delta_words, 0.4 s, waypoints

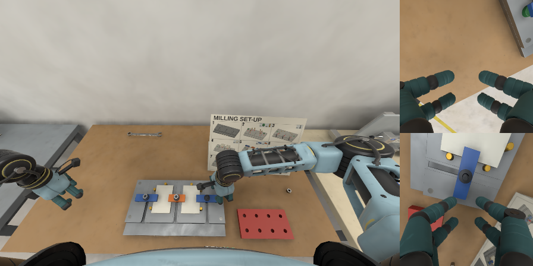R 78 555 166, -1 100 1, -27 -1 96, 27, tips 19 -22 132, 19 22 132, -19 21 131, -19 -21 131. L -449 507 143, 0 100 0, 82 1 -58, 29, tips 19 23 109, 19 -23 109, -19 -23 109, -19 23 109. Base. Head 0 50. Camera 668, 0 76 64, 100 0 0

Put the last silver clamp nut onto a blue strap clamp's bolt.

R right 140 away 20 ccw 47 tipright 1 open 1i500500500m500500500r500500500 L right 0 tipaway 0 open 1t500501500i500499500m500500500r500500499 B500500499
